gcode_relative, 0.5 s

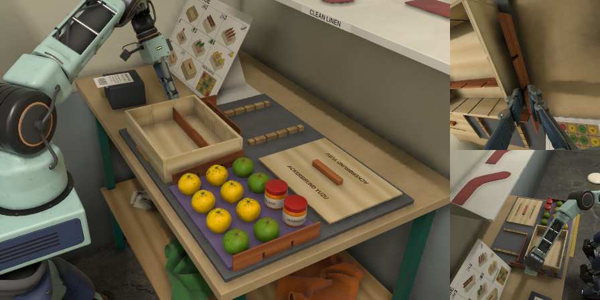R 490 425 70, 20 -35 -91, 1 93 -36, 15. Base. Camera 3 -767 700, 41 74 -54, 87 -49 0

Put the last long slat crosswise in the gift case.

G91 G1 X-0.3 Y3.4 Z-9.9 A7.9 B-0.1 C0.0 S9.8
